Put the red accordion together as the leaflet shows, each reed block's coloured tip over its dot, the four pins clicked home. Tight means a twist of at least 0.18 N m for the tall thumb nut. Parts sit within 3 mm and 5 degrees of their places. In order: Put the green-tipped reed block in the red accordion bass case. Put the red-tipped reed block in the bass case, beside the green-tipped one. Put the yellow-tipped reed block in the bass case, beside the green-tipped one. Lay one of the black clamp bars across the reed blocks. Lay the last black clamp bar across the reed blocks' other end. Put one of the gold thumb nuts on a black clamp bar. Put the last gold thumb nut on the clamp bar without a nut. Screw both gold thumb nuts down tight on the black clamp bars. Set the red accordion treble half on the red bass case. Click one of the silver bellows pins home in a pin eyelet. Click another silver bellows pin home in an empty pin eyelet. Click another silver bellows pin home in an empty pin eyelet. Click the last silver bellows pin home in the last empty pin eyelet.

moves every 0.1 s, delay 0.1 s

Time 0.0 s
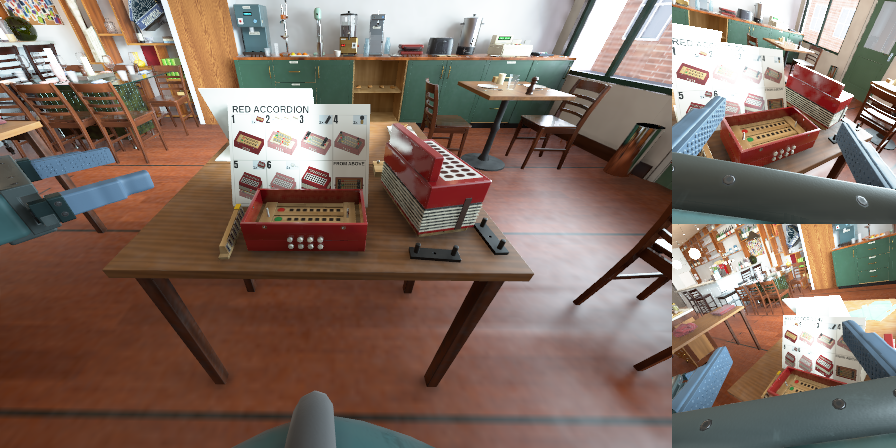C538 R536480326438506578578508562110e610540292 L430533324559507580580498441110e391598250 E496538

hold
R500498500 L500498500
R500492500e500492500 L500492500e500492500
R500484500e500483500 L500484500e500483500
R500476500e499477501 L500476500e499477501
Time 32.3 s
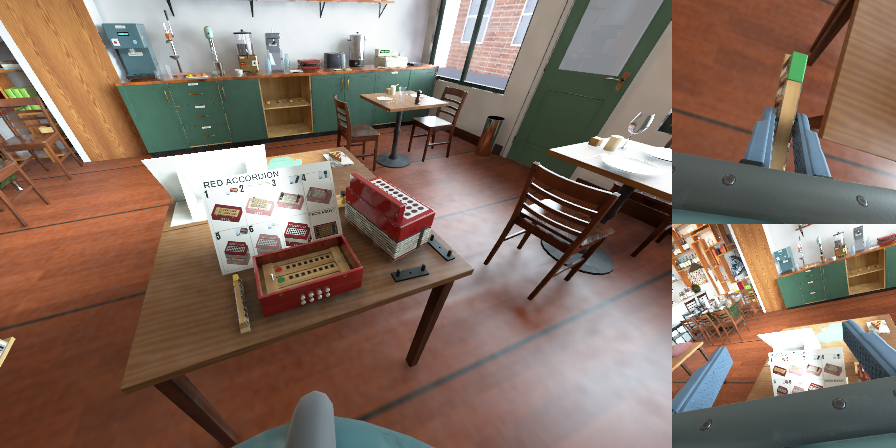C538 R536480326438507578578508562110e611539294 L350610292476585548589499545019e393595203 E496538

B517462539
B517463539
B517463539
B516464538
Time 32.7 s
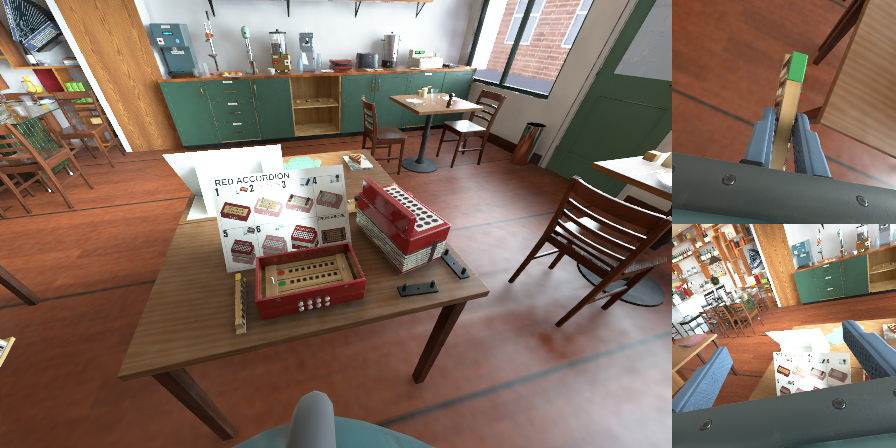C538 R536480326438506578578508562110e611539294 L350610292476585548589499545019e393595203 E496538

B516465537
B516465537
B516465536
B515466535
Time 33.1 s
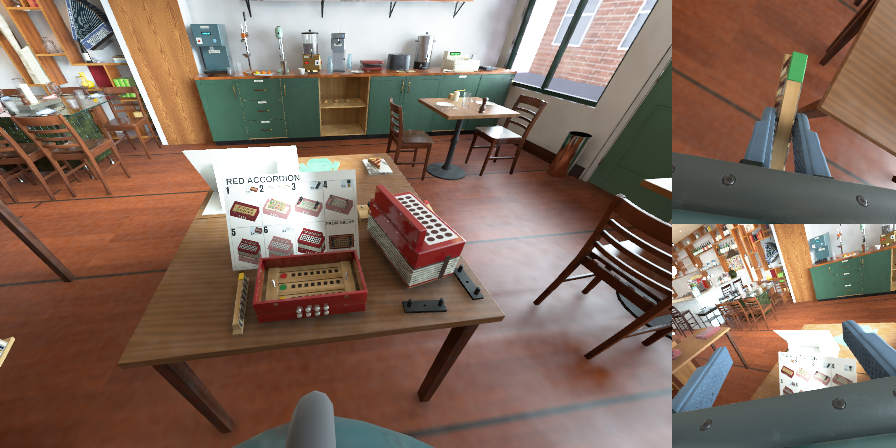C538 R536480326438507578578508562110e611539294 L351610292476585548589499545019e393595203 E496538

B515467534
B514468534
B514468533
B514469532
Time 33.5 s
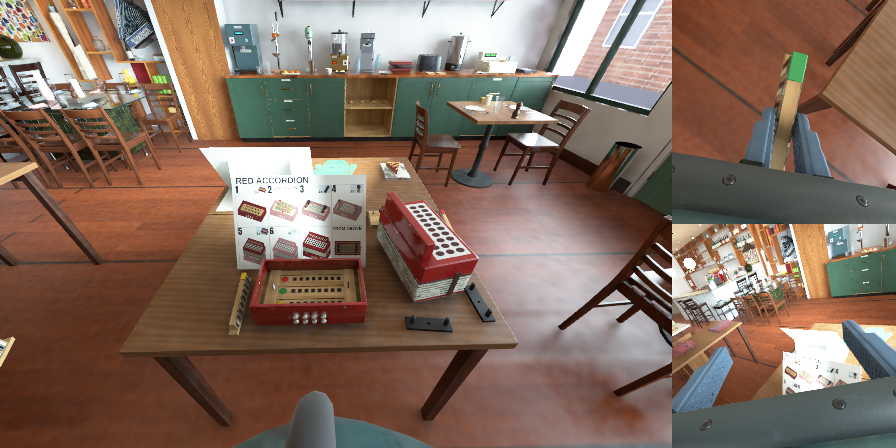C538 R536480326438507578578508562110e610539294 L350610292476585548589499545019e393595203 E496538

B514470532
B513471531
B513471530
B512472529
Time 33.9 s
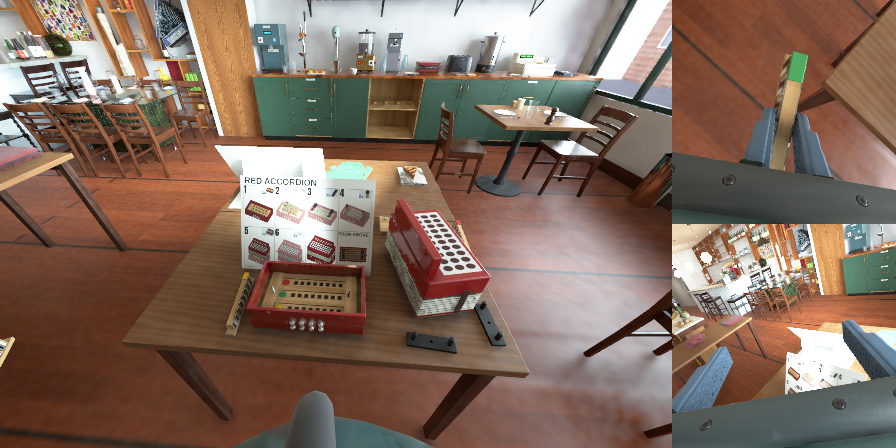C538 R536480326438507578578508562110e610539294 L350610292476585548589499545019e393595203 E496538

B512473528
B512473528
B511474527
B511475526
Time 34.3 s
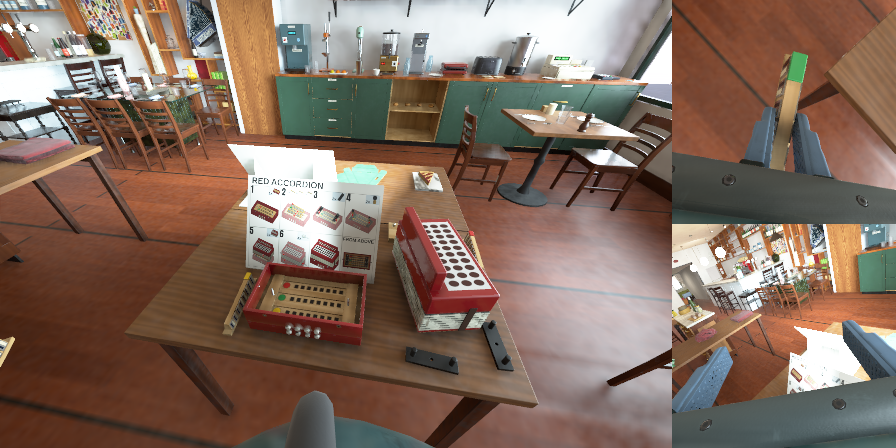C538 R536480326438507578578508562110e610539293 L351610292476585548589499545019e392595203 E496538

B510477524
B510478523
B509479522
B509479522
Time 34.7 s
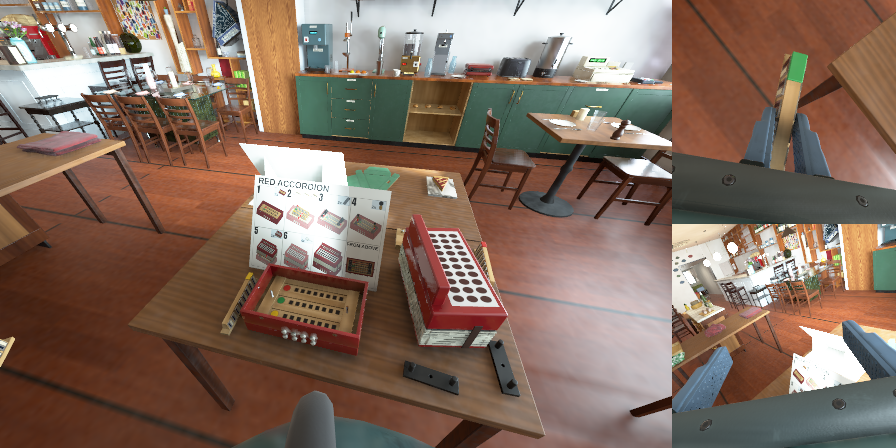C538 R536480326438507578578508562110e610539293 L350610292476585548589499545019e392595203 E496538

B509480521
B508481520
B508482518
B507483517
